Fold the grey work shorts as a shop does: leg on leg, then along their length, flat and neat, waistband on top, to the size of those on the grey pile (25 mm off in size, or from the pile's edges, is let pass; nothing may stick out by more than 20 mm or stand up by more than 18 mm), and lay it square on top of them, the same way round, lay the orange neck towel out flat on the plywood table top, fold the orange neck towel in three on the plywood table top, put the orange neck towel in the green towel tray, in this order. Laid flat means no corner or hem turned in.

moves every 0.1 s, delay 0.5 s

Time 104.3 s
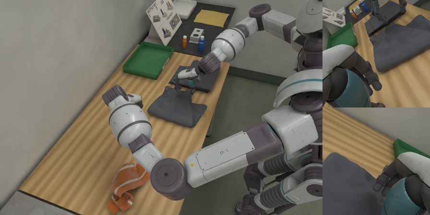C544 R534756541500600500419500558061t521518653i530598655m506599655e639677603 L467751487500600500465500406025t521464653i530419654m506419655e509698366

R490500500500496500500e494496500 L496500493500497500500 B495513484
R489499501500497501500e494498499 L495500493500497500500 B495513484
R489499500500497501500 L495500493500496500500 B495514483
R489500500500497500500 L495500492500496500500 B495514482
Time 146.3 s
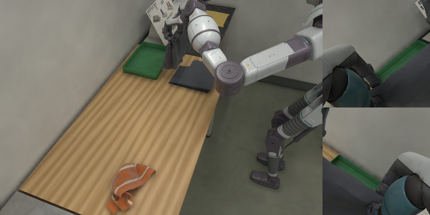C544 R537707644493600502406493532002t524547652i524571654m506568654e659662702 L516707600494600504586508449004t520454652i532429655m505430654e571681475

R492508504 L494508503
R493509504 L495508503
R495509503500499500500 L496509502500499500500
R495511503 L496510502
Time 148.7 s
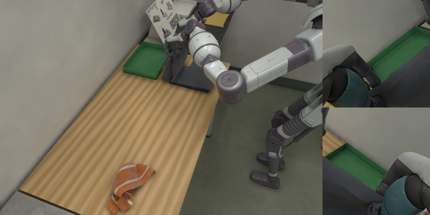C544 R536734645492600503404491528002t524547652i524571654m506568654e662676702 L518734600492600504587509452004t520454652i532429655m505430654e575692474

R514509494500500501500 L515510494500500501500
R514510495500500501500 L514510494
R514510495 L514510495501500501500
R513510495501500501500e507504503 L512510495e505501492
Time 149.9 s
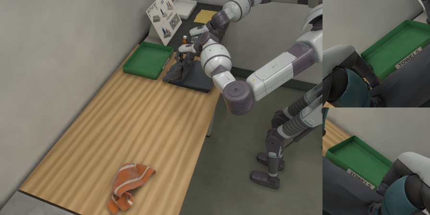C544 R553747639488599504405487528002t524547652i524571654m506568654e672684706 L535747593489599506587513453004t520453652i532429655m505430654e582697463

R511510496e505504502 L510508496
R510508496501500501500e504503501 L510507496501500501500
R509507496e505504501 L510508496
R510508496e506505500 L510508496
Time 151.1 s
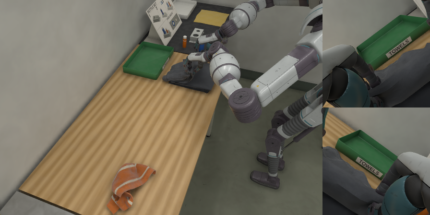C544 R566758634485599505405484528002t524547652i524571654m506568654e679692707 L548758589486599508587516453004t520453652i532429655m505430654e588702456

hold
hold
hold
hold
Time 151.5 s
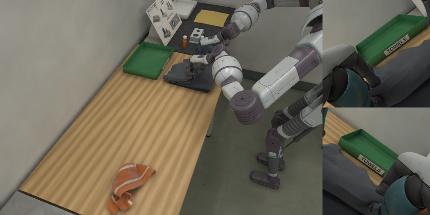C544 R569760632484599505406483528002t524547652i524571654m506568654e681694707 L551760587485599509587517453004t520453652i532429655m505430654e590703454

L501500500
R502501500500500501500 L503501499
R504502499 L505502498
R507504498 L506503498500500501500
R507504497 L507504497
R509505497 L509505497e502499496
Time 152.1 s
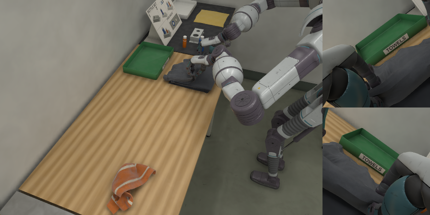C544 R570761632484599505405483528002t524547652i524571654m506568654e682694707 L551761587485599508587517453004t520453652i532429655m505430654e591704454

R510506496 L510505496
R511506496501500501500 L510505496501500501500
R511507495e504504501 L512508495
R512507495e504503501 L512507495
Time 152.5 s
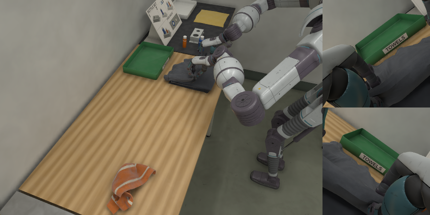C544 R572762631483598505406482528002t524547652i524571654m506568654e684696707 L554762586484598508587518453004t520453652i532429655m505430654e592704453

R512507496 L513507495
R512508496 L512507496
R512507496500500501500 L513508496
R513508495 L512508495501500501500
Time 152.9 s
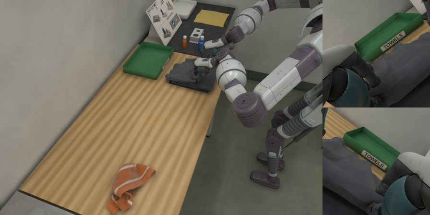C544 R576764630482598505406482528002t524547652i524571654m506568654e685697707 L557764585483598509586519453004t520453652i532429655m505430654e593704452

R512507496 L512507495
R511507495 L511506496
R510506496e504503500 L510506496
R509506496500500501500e503502500 L509505497
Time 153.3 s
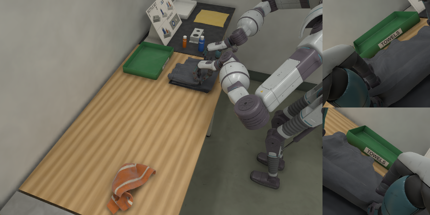C544 R581768628481598505406481528002t524547652i524571654m506568654e688700707 L563768583483598509586519453004t520453652i532429655m505430654e595706450

R507505497 L508505497
R507504497 L507505497
R506503498 L505503497500500501500
L503502498
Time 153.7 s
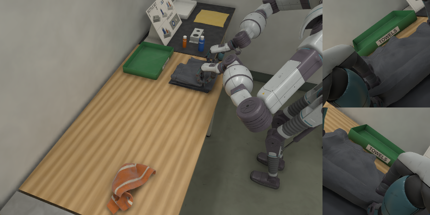C544 R585770626481598505406480528002t524547652i524571654m506568654e690702707 L567770581482598510586520454004t520453652i532429655m505430654e597707448

hold
R500501500
hold
hold
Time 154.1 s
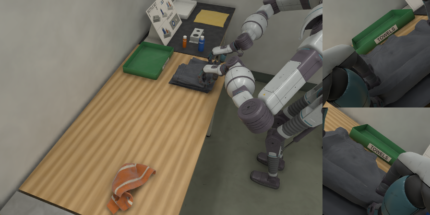C544 R588772625480598506406479528002t524547652i524571654m506568654e692703707 L570772580482598510586521454004t520453652i532429655m505430654e599708447

hold
hold
hold
R501500500500500499500t501528488i504479491m501493496 L502500500500500499500t505472489i497520492m501507497
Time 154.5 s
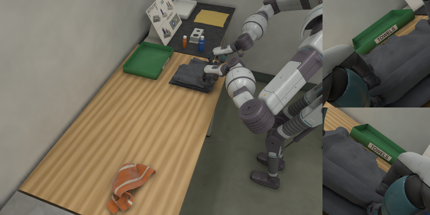C544 R589772625480598506406479528002t524547652i524571654m506568654e692704707 L570772580481598510586521454004t520453652i532429655m505430654e599709447

R503500499t499506497i505497498m500509500 L503500499499500498500t503494497i498501498m501493500
R503500499500500498500t497478501i502519501m500528502 L503500499t502523502i499478500m501475501
R503500499t497466501i503526501m500532501 L503499499499500498500t502535502i500477500m501470501
R502499499499500498500t498464500i502530500m500524500 L503499499t501536500i500470499m500476500
R503499499499500498500t499482500i502518499 L502499499499500499500t500518499i500485499e497495500
R503499499t500495500i501507500 L503500499499501498500t500504500m500497500e497496500
R503500499500500498500t500501500i500501500 L502499499e498497501
R503501499i500499500 L503501499499500498500t500498500
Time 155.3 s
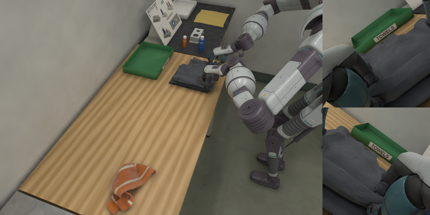C544 R590773625481598506406481528014t524543652i528576654m506580654e692704707 L571773580483598509586519454016t521457652i530422655m506420654e599708447

R502498499500500498500 L502499499i500501501
R503500499499500498500 L503500499499500498500
R502500499499500498500 L504500499499500498500
R502500499 L503499499499500498500
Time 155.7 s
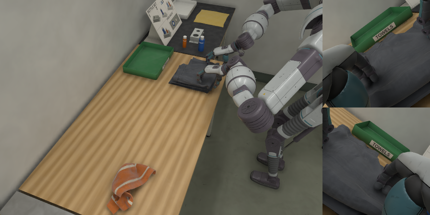C544 R591772624484599505405483528072t521511653i530604655m506604655e692703707 L572772579486599508587517453072t522489653i530396654m506396654e598707447

R502499499500500498500 L503500499
R503500499499500498500 L502500499499500498500
R503499499499500498500 L503500499
R503500499 L502500499499500498500
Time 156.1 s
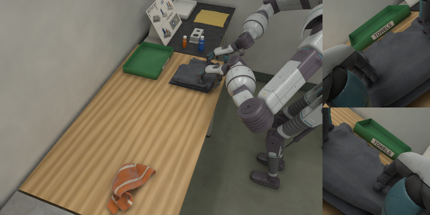C544 R592772624486599504405486528071t522512653i530603655m506604655e692703707 L573772579487599507587515453070t522487653i530396655m506397655e598707447

R503500499500500498500 L503500499
R503500499 L503499499499500499500
R502499499499500498500 L503500499499500498500
R502499499 L503500499499500498500
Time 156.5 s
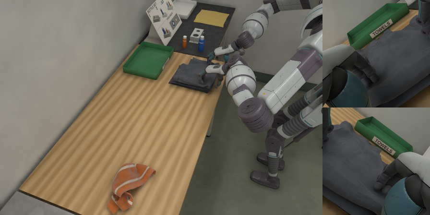C544 R593772623489599503405489528071t522512653i530603655m506604655e692702708 L575772578490599506587511453070t522487653i530397655m506397655e598707447

R502500499500500498500 L502500499
L502500500499500499500
R501500499 L501500500
hold
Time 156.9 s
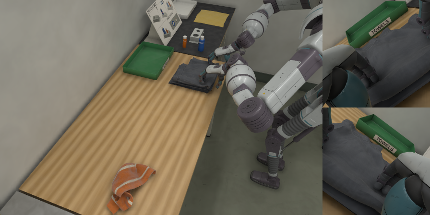C544 R595772623491600503405491528071t522512653i530603655m506604655e692702708 L576772578492600505587510453070t522487653i530397655m506397655e598707447

hold
R500495500e499494502 L500494500
R500490500e499492503 L500488499
R500484500e499491504 L500483499
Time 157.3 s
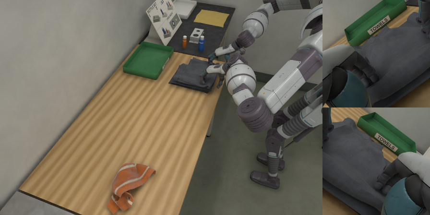C544 R596772623494600502404493528071t522512653i530603655m506604655e691702708 L577772578494600503588507452070t522487653i530397655m506397655e597706447

R501485500e499493504 L501483499
R500482501e498492504 L500480500
R500480501e498490504 L500478500
R500479501499499499500e498489505 L499478499500502499500
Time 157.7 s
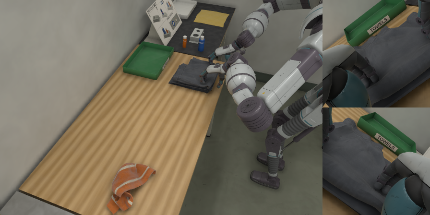C544 R595770623493600502404493528071t522512653i530603655m506604655e691700708 L577769578494600503588507453070t522487653i530397655m506397655e597705447

R500479502499498499500e499487505 L497478497499503499500
R498479504500498498500e499486506 L495479493499504499500
R497478506500497498500e500483506 L493478491499503499500
R496479509499497498500e502482507 L491480487499503498500
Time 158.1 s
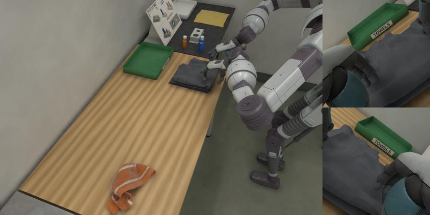C544 R596764623493600502404493528071t522512653i530603655m506604655e690698709 L577763577494600503588507453070t522487653i530397655m506397655e596703447

R496480512499497498500 L490481485499504498500
R495481514500498498500 L488482483499504498500
R495482514500498498500 L488483483499503498500
R495484513500498498500 L488486483499503498500
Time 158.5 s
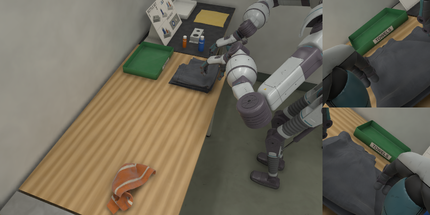C544 R595755624495600502404495526071t522512653i530603655m506604654e690693711 L576754575495600503586506449070t522487653i530397655m506397655e594698445

R495486513499498499500 L488488483
R495489511499498499500 L489490485499502499500
R496491510 L491493488
R498494506 L494496492
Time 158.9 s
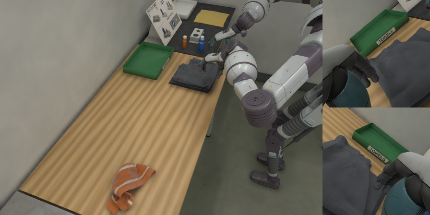C544 R594747628498600501403498522071t522512653i530603655m506604654e691686714 L571746569498600501583503445070t522487653i530397655m506397655e595688438

R499498503 L497499497500501500500
hold
L500500500500500500500
R499500500t500502500i500498500m500498500 L500500500
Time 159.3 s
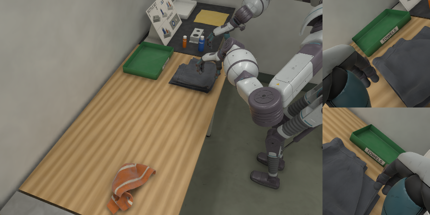C544 R592741634500600500402500519071t522512653i530603655m506604654e694680717 L567741562500600500581500442070t522487653i530397655m506397655e598679431

R494501499500498500500t500506500i500495500m500495500 L497500503
R488502499500497500500t500509500i500492500m500492500e491496498 L493501506500499499500
R483503499500496500500t500511500i500490500m500490500 L490502508500498499500
R481503498500495500500t500511500i500489500m500489500 L489502509499498499500e491506511
R480504498500494500500t500509500i500489500m500489500 L488502510499498499500e490506513
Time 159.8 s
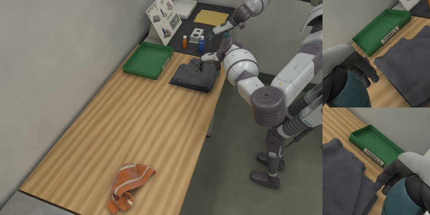C544 R591741634500600500402500519071t522512653i530603655m506604654e694680717 L566741561500600500581500441070t522487653i530397655m506397655e599678430

R479504498500494500500t500509500i500489500m500489500 L487502511500498500500
R478506497500494500500t500509500i500489500m500489500 L487505512500497499500
R477506497500493500500t500509500i500489500m500489500 L486505512499497499500
R476507497500493501500t500510500i500495500m500495500 L486505513499497499500
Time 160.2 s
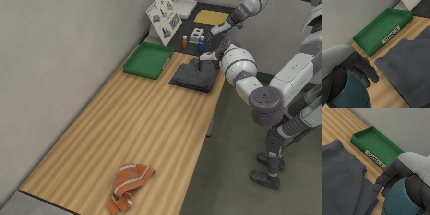C544 R586742634500600500401500515050t522523653i530593655m506594655e690679716 L563741564501600500582499443070t522487653i530397655m506397655e596681433

R475507497500493501500t500502500m500499500 L486506513499497500500
R475508497500492500500t500506498i500493498m500496499 L486508513500497500500
R475508497500492500500t499500500i500498500m500498500 L486508513500497499500
R476510497500492501500t500501500m500499500e485499492 L486509513499497499500
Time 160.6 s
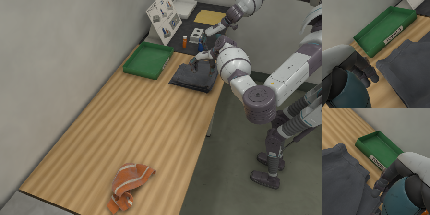C544 R579743633500600500400500507028t522533653i530581655m506581655e686679714 L559742567502600499584498445070t522487653i530397655m506397655e593683438

R476511496500492501500t501507498i500496499m500498499 L486509514499497499500
R476511497500492501500t500500501i500501500m500499500 L487510513499496499500
R477512496499492500500t500498501i500501500 L488511513500496499500
R479512496500492500500t500504499i500497499m500498499 L488511513500497500500
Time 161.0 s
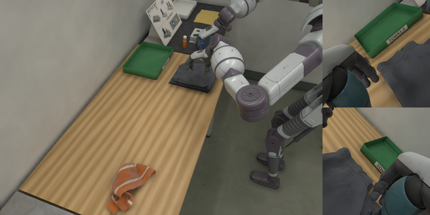C544 R567747632501600500400501495011t522542652i530572654m506574654e678680710 L552745573504600498586496449070t522487653i530397655m506397655e589689446

R480511496500492501500t500501500i500501500m500501500 L488510512499497500500e493506516
R481512496500492501500 L489510512499497499500
R482512496500492500500i500503501 L489510511500497499500
R483511496500492500500 L492511510500497499500
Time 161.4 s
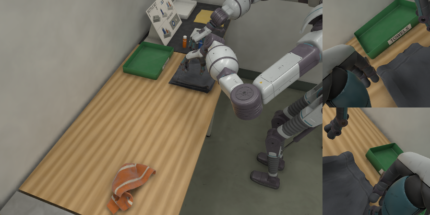C544 R559751630500600500401500485006t522545652i530570654m506572654e673680707 L548749578506600497588494453070t522487653i530397655m506397655e586693452

R484511496500492501500 L492511509500497500500
R487511497500492501500 L493511509500497500500
R489511497500492500500 L494512508499498500500
R489510498500493500500e490500493 L495511507499498499500
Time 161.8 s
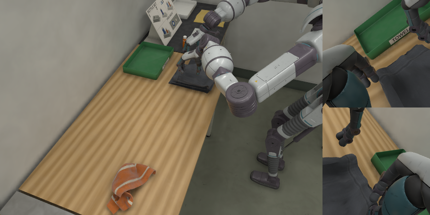C544 R549756628500600500404500472009t522544653i530573654m506573654e665681702 L542753584508600497590492458070t522487653i530397655m506397655e583697461

R490510497499494500500e491501493 L496510507500498499500
R492510497500494500500 L496510506500498500500
R494508498500495501500 L497508505
R496505499 L498505503500499500500
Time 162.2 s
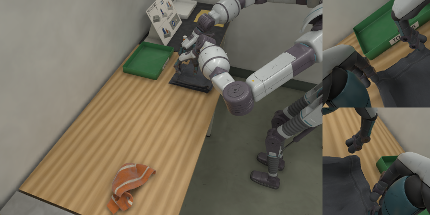C544 R543761627500600500408500461010t522543653i530573655m506573654e660682698 L539758587509600497592491462070t522487653i530397655m506397655e582700466

hold
R500499500500500500500
hold
R500500500
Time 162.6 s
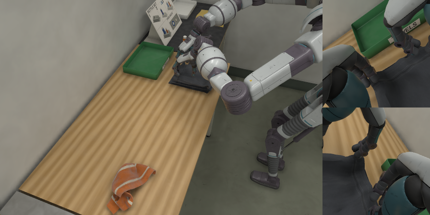C544 R540764626500600500411500454010t522543653i530573655m506573654e657683696 L538762590510599496593489464070t522487653i530397655m506397655e582702468

R500502500 L500503500
R500505500 L500505501
R500508500 L500508502
R500509500 L500510502
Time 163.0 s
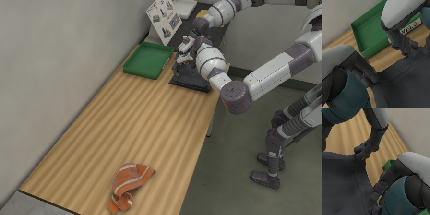C544 R539766626500600500413500452010t522543653i530573655m506573654e657684695 L537763591510599496593489465070t522487653i530397655m506397655e582703470

R500509501 L500511502
R500510501 L501512502
R500510500 L501511502
R501510500 L501511501e501502501
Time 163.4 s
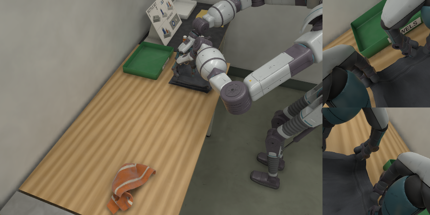C544 R539767626500600500412500452010t522543653i530573655m506573654e657684695 L537764591510599496593489465070t522487653i530397655m506397655e582704470

R500508500 L500509501e500500501
R500505501 L500507501
R500504500 L500505501
L500503500
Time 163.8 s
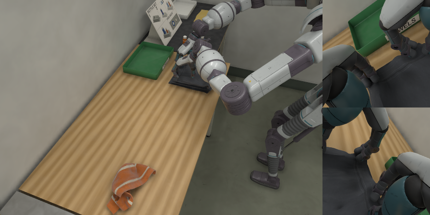C544 R539770626500600500413500452010t522543653i530573655m506573654e657686694 L537769592510599496593489465070t522487653i530397655m506397655e583706471

hold
Li500500499
Lm500499500
Rt499499500
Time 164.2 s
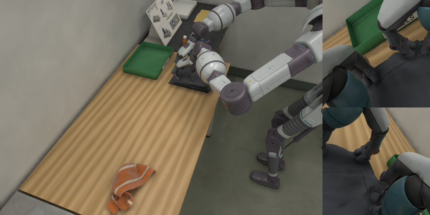C544 R539774626500600500412500452010t522543653i530573654m506573654e657688693 L537773592510599496593489464070t522487653i530397655m506397655e583707472

Li500499500
R499500502 L499500500
R498500503 L497500501
R497500504t500500501 L496500502
R497501505 L496501502
R496501506 L495501502i499500501
R496501506 L495500503
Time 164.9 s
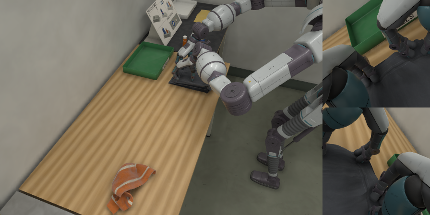C544 R539774626500600500412500452010t521543653i530573654m506573654e657688693 L537773592510599496593490464070t522487653i530396654m506396654e583707471

R496500506 L495500503
R496501506 L495500503m499499500
R496501506e498496500 L495501503
R497501506t499500499 L495500503i501500500
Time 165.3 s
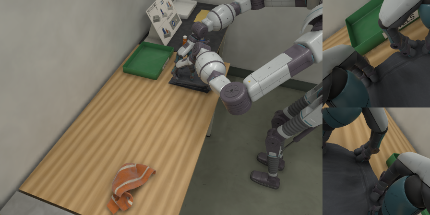C544 R538774627500600500413500452010t521543654i530573654m506573654e656688693 L536773593510599496593489465071t522487653i530396654m506396654e583707472

R497500505 L496500502
R498500504 L496500502i501500499
Lm501500500
R499500501i501500501
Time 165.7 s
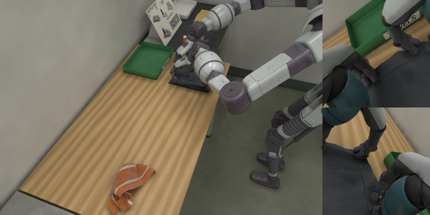C544 R537774630500600500412500452010t522543654i530573654m506573654e656688693 L534773593510599496593489465071t522487653i529396655m506396654e582707474

hold
hold
L500501500
Ri500500499 L500502500
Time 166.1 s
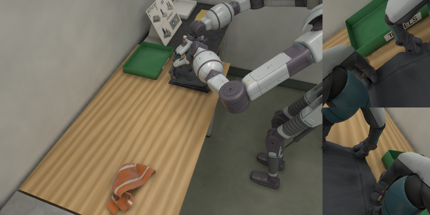C544 R536774632500600500412500452010t521543653i530573654m506573654e656687693 L532773594510599496593489465070t522487653i530397655m505396654e582707475

Rt501500500i499500499 L500503500
L500503500
hold
Ri500501500 L500502500
hold
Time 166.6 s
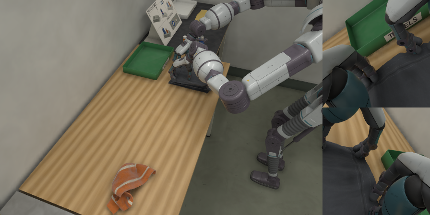C544 R535774632500600500412500452010t521543653i531573655m506573654e656687693 L532773594510599496593489465070t522487653i530397654m506396654e582707475

Li499500501
hold
hold
Li500499500
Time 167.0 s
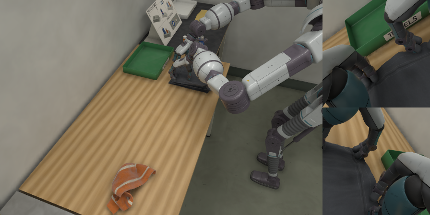C544 R535774632500600500412500452010t522543653i530573654m506573654e656687693 L532774594510599496593489465070t522487653i530397654m506396654e582707475

R500496500 L500498500
R500488500 L500492500
R500480500 L500485500
R500478500500502500500 L500481500
R502480500500505500500 L500481500
R504483500500509500500 L501483499500501501500
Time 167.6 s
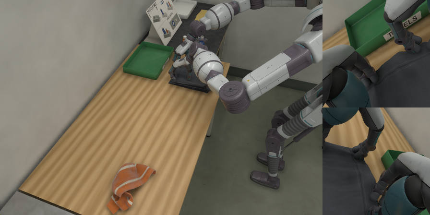C544 R535774632500600500412500452010t522543653i530573654m506573654e656687693 L532774594510599496593489464070t522487653i530397655m506396654e582708475

R507485501500513500500e506489509 L503484498501502502500e498491493
R512486500500514499500 L506485495501502502500
R518486500500515500500 L509484492501502502500
R523486500500516500500i500499500 L514485489501502502500
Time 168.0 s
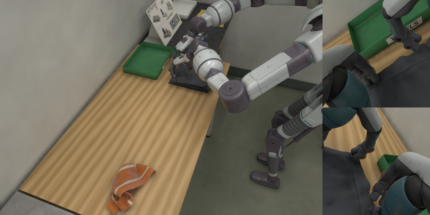C544 R536765632500600500411500454010t522543653i530573654m506573654e657683695 L532767594510599496593490465071t522487653i530396655m506396654e581705474

R529488500500516500500 L518487487501502502500
R533489501500516500500 L520488484501502502500
R536493501499515500500e522502514 L522490482501502502500
R538495501500515499500 L524492481501502502500
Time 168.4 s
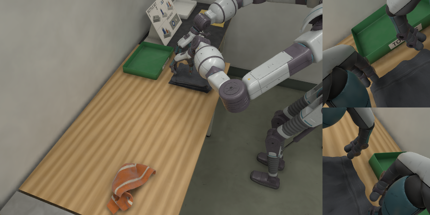C544 R540759632500600500404500472010t522543653i530574654m506573654e660680699 L534761593507600497592493462071t522487653i530396655m506396654e581702470

R538496501500514499500 L524494481e509489476
R538497500500512499500 L524496481500502501500
R536498500500510499500 L522497482500502501500
R533501500500509499500 L521500484
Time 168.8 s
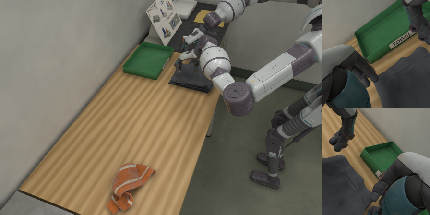C544 R551755632499600500400499492010t522543653i530573654m506573654e667681703 L541756588504600499591496460071t522487653i530396655m506396654e583700464

R524500501500507499500 L515500488500501500500
R512500500
L501500498500500500500
hold
